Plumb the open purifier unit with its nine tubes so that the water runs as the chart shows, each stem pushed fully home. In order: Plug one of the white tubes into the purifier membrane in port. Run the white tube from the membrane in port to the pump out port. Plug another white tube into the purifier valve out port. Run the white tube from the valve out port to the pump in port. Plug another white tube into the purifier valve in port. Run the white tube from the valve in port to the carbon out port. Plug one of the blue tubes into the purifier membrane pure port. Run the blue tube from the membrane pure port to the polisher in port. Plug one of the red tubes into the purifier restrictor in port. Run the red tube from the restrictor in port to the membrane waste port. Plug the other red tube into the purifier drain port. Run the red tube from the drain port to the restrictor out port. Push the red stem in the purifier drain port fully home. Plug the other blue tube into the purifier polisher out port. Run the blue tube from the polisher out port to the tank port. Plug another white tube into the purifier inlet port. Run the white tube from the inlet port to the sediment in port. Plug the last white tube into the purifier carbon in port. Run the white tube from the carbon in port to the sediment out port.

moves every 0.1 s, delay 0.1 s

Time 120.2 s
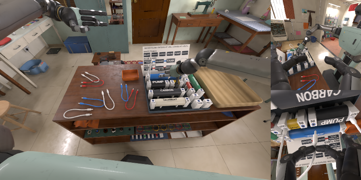C551 R566621387495576565400494499000t500489630i523577645m500506631r477584643e622547289 L455541371590517461460500408043t500531629i523398629m500471631r477398629e393529306 E506550

R500507502501493494500
R499511503501492493500
R499511504501493493500
R499510503501494494500
R499509503501495496500
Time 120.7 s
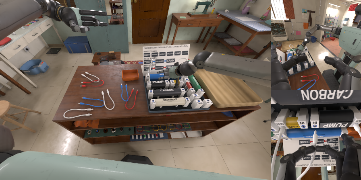C551 R565627389495575565401505487000t500489630i523577645m500506631r477584643e620549291 L455541371590517461460500408043t500531629i523398629m500471631r477398629e393529306 E506550

R500506501
hold
R500500499
hold
hold
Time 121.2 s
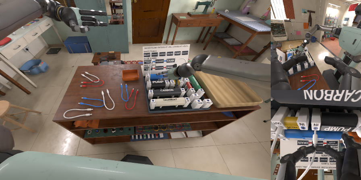C551 R565629390495575566401507485000t500489630i523577645m500506631r477584643e620550292 L455541371590517461460500408043t500531629i523398629m500471631r477398629e393529306 E506550

hold
R500501499500501500500
R500504499500502501500
R500505500
R500504501
R500503501
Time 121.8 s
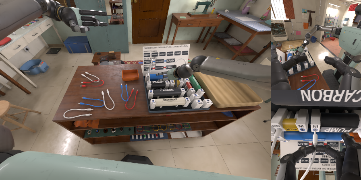C551 R565631391495575566401506487000t500489630i523577645m500506631r477584643e619551292 L455541371590517461460500408043t500531629i523398629m500471631r477398629e393529306 E506550

R500502501
R500502501
R500503500
R500504499
R500505497
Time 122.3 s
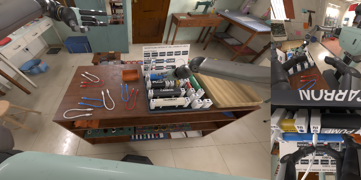C551 R565633392495575566401506487000t500489630i523577645m500506631r477584643e618552293 L455541371590517461460500408043t500531629i523398629m500471631r477398629e393529306 E506550

R501507496
R501509496
hold
hold
hold
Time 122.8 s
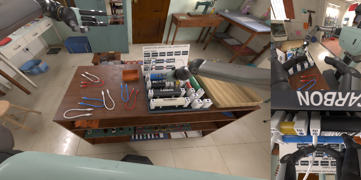C551 R565635391495575566401506487000t500489630i523577645m500506631r477584643e619554293 L455541371590517461460500408043t500531629i523398629m500471631r477398629e393529306 E506550

hold
R501505498
R501506497
R501509496
R501512495
R502514495e499504502
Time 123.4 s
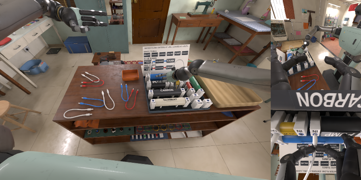C551 R565636391495574567401506487000t500489629i523577645m500506630r477584643e619554293 L455541371590517461460500408043t500531629i523398629m500471631r477398629e393529307 E506550

R502516496e497504503
R502516497
R501514497
R501515497
R501516498
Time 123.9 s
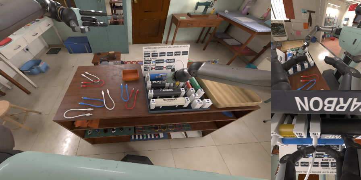C551 R565637391496574567401506487000t500489629i523577645m500506630r477584643e619555294 L455541372590517461460500408043t500531629i523398629m500471631r477398629e393530307 E506550

R501517499
R501518500
hold
R502516499m500484492
R502511499
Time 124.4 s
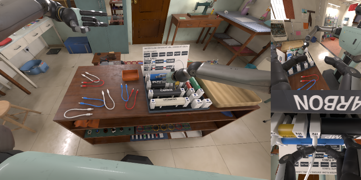C551 R565638392496574567401506487000t500488628i523577645m500506629r477584643e618555295 L455541372590517461460500408043t500531629i523398629m500471631r477398629e394530308 E506550

R501506499
R501505499
hold
hold
hold
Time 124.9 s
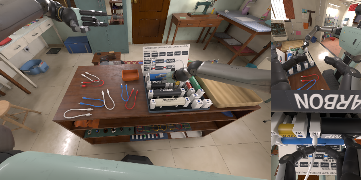C551 R565637392496575566401506487000t500489628i523577645m500506629r477584643e618554294 L455541372590517461460500408043t500531629i523398629m500471631r477398629e393529307 E506550

R501500499
R501495499
R501496499
hold
hold
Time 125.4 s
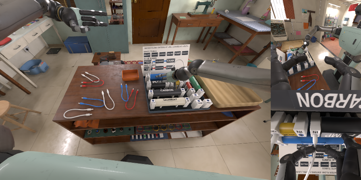C551 R565636391495575566401506486000t500489629i523577645m500506630r477584643e618554293 L455541371590517461460500408043t500531629i523398629m500471631r477398629e393529306 E506550

hold
hold
Rt500506495i500507497m500491493r500508495
Rt500497498i500517491m500504498r500514490
Rt500490499i500519489m500512500
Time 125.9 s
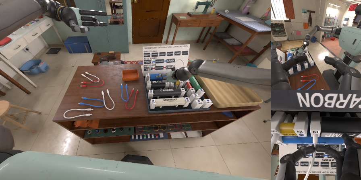C551 R565636391496575566401506487003t500488629i523588640m500508630r477592638e618554293 L455541371590517461460500408043t500531629i523398629m500471631r477398629e393529306 E506550

Rt500489500i500516489m500514500r500513489
Rt500490500i500511491m500512501r500510491
Rt500494500i500507494m500505500
Rt500498500r500507494
R501499497
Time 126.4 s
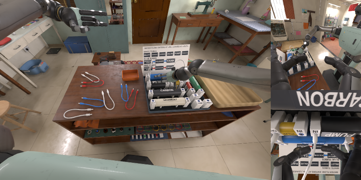C551 R565636391496575566401506486025t500477628i523602630m500520630r477599633e618553293 L455541371590517461460500408043t500531629i523398629m500471631r477398629e393529306 E506550

R501496489t500501501r500504496
R502491481
R503485477
R503479476m500500501e511489489
R502471478499499500500e509483490
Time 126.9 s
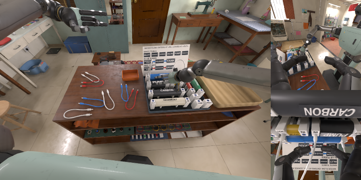C551 R566628381495575566401506486024t500478629i523602629m500520630r477603629e624550288 L455540371590517461460500408043t500531629i523398629m500471631r477398629e392529306 E506550

R502463481499498500500e509481489
R502456484499498500500e508479488
R502451486499498500500e506477489
R501448486498497500500
R501448487498497500500
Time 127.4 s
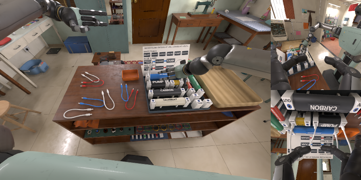C551 R566606373492576564402505482024t500478629i523602629m500520631r477603629e629538280 L455541371590517461460500408043t500531629i523398629m500471631r477398629e393529306 E506550

R501450487499496500500
R499455487499494500500
R496464486498491500500
R493474485497488501500e504491490
R490483485497485502500e505495490
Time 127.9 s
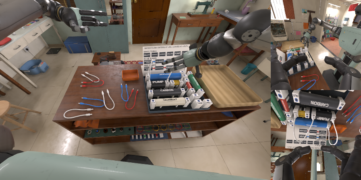C551 R564583365480578559406503465024t500478629i523602629m500520631r477603629e632531273 L455541371590517461460500408043t500531629i523398629m500471631r477398629e393529306 E506550

R489488485498483502500e505499491
R488490484498482502500
R487491483498482502500
R487491484497482502500
R487492484497482502500
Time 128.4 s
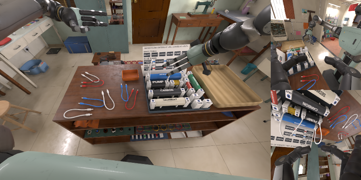C551 R557579358462579548421499438024t500478629i523602629m500520631r477603629e634531269 L455541371590517461460500408043t500531629i523398629m500471631r477398629e393529306 E506550

R487491484498482502500
R487491484498482502500
R487491484497481502500
R488492485497482502500
R493494491498489502500
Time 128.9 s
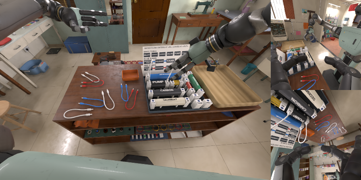C551 R549574349445579527449493414024t500478629i523602629m500520631r477603629e634530270 L455541371590517461460500408043t500531629i523398629m500471631r477398629e393529306 E506550

R497498496
R500499498500500500500
R500499498
hold
hold
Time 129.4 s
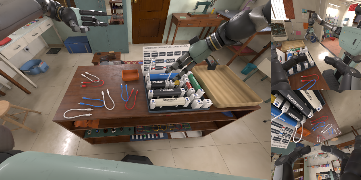C551 R549574348444579526450493414024t500478629i523602629m500520631r477603629e634530270 L455541371590517461460500408043t500531629i523398629m500471631r477398629e393529306 E506550

L501500498502500500500
L502501499504500499500
L503502499505500498500
L504503499507500497500
L505504499509500497500
L506505498511500497500e502500502
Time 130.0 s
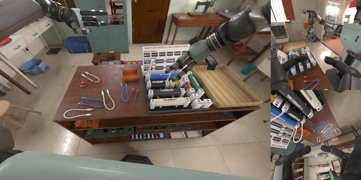C551 R549574348444579526450493414024t500478629i523602629m500520631r477603629e634530270 L457542372591518462460510409043t500531629i523398629m500471631r477398629e391531306 E506550

L507506498513500496500
L509506498514501496500
L508507499516501496500
L509508499518501495500e500503501
L509508498520501495500e500502500
